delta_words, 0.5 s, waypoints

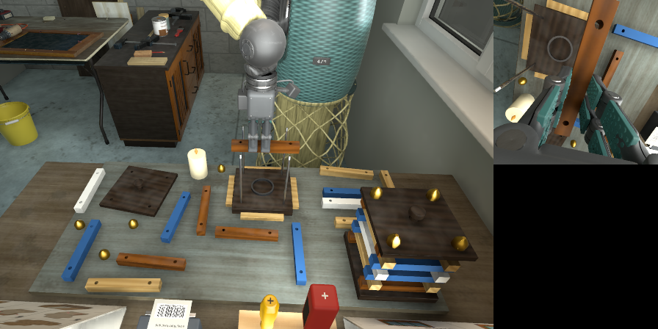R 31 443 578, 0 100 0, -5 0 -100, 21. Base. Camera 1514, 0 67 74, 100 0 0

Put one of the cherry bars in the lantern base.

R down 6 near 11 tipaway 0 close 21 B500500500
